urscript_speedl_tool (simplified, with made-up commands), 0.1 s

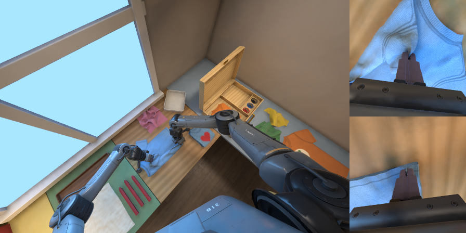R 39 923 178, 14 98 -15, 68 -20 -70, 3. L -175 919 49, 31 94 -12, -93 33 17, 3. Base. Head -25 67. Camera 951, 0 92 40, 100 0 0

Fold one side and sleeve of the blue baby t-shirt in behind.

right: speedl(in_tool([0.000, 0.000, 0.000, 0.00, 0.00, 0.00]), a=5)
right: rq_move(255)
left: speedl(in_tool([0.000, 0.000, 0.000, 0.01, 0.04, -0.01]), a=5)
left: rq_move(247)
set_base([0.000, 0.000, 0.00])
set_head([0.00, 0.00])
